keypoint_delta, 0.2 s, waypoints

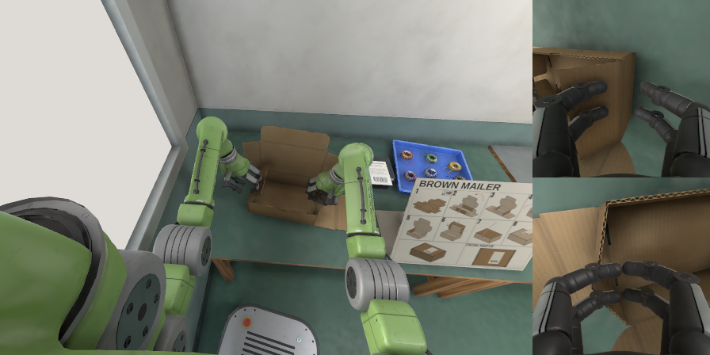R 185 689 418, -22 97 9, -92 -24 31, 0, tips 18 -6 127, 18 9 130, -18 9 130, -18 -7 127. L -63 645 437, 33 94 -7, -92 34 21, 38, tips 19 30 142, 18 -25 140, -18 -24 140, -18 26 141. Base. Camera 1527, 0 80 59, 100 0 0

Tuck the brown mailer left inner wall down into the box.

R501515498498501496490498499t500497503i500500500m500500500r500496503 L516521497531488492468511507t500481491i500523489m500523489r500475488 B500500500
